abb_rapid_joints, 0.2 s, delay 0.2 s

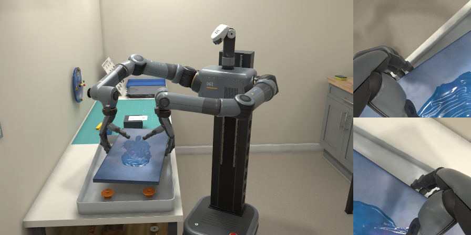R joints 98 74 -111 68 -62 73 -104, 623 -321 161, -15 58 -80, 29 -75 -60, 96, tips 16 -12 122, 29 106 124, 6 107 125, -18 107 121. L joints 84 11 -57 58 -108 99 -6, 558 -157 158, 28 -53 -80, 30 -74 60, 96, tips 17 13 122, 29 -106 123, 6 -107 124, -18 -107 121. Torso joints 602. Base. Camera 1694 489 764, -85 -41 -34, -43 90 0
T_ROB_R: MoveAbsJ [97.9,73.5,-111.1,67.6,-62.3,72.9,-103.6], vmax, fine, tool0;
T_ROB_R: g_MoveTo 96.0;
T_ROB_R: Set_thumb [16.5,-12.3,121.9];
T_ROB_R: Set_index [29.0,105.8,123.5];
T_ROB_R: Set_middle [5.6,107.5,124.5];
T_ROB_R: Set_ring [-18.0,107.1,121.1];
T_ROB_L: MoveAbsJ [83.6,11.3,-57.1,58.5,-108.3,99.3,-6.3], vmax, fine, tool0;
T_ROB_L: g_MoveTo 96.0;
T_ROB_L: Set_thumb [17.3,13.4,121.7];
T_ROB_L: Set_index [29.1,-105.8,123.0];
T_ROB_L: Set_middle [5.6,-107.3,124.3];
T_ROB_L: Set_ring [-18.0,-106.6,121.0];
Set_torso [602.4];
Set_base [0.0,0.0,0.0];

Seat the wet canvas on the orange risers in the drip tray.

T_ROB_R: MoveAbsJ [97.0,72.9,-110.3,68.1,-59.6,73.3,-103.5], vmax, fine, tool0;
T_ROB_R: g_MoveTo 87.4;
T_ROB_R: Set_thumb [16.6,-12.5,121.9];
T_ROB_R: Set_index [27.1,90.3,127.4];
T_ROB_R: Set_middle [5.6,78.9,125.9];
T_ROB_R: Set_ring [-16.9,96.5,123.0];
T_ROB_L: MoveAbsJ [83.1,10.8,-56.5,58.7,-108.7,96.2,-5.8], vmax, fine, tool0;
T_ROB_L: g_MoveTo 88.5;
T_ROB_L: Set_thumb [16.9,12.8,122.2];
T_ROB_L: Set_index [28.0,-90.2,126.5];
T_ROB_L: Set_middle [5.6,-79.6,125.4];
T_ROB_L: Set_ring [-17.0,-96.8,123.2];
Set_base [-0.5,0.0,0.1];
